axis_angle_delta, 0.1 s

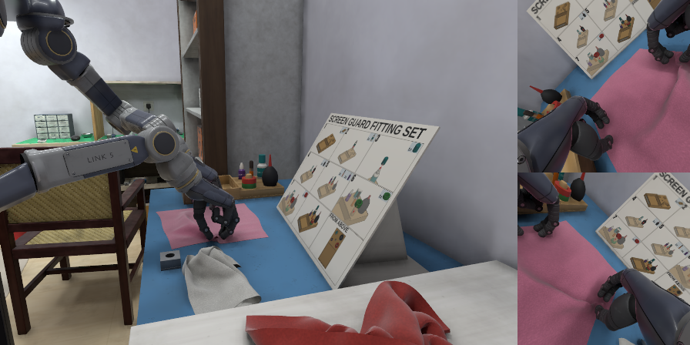R 453 -154 15, 0 0 -100, 98 19 0, 14, tips 16 36 123, 23 65 125, 6 64 124, -10 42 56, -22 41 51. L 455 52 14, 0 0 -100, -98 22 0, 20, tips 15 -31 123, 23 -67 124, 6 -65 124, -10 -40 64, -21 -39 58. Base. Camera 362 -831 310, 27 94 -23, 96 -27 0

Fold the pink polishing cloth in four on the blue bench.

right position: 0.2 0.0 -0.3; rotation: -0.32 0.95 0.06 0.6; gripper: 0.7; thumb: 0.0 0.4 -0.1; index: 0.0 -0.5 -0.1; middle: 0.0 -0.2 0.0; ring: 0.0 0.2 -0.1; little: 0.1 0.0 0.0
left position: 0.3 0.0 -0.2; rotation: 0.51 0.86 -0.10 0.4; gripper: 0.9; thumb: 0.1 -0.8 -0.2; index: 0.0 0.2 0.0; middle: 0.0 0.4 -0.1; ring: 0.0 0.0 -0.3; little: 0.1 0.0 -0.2
base: 0.0 0.0 0.0
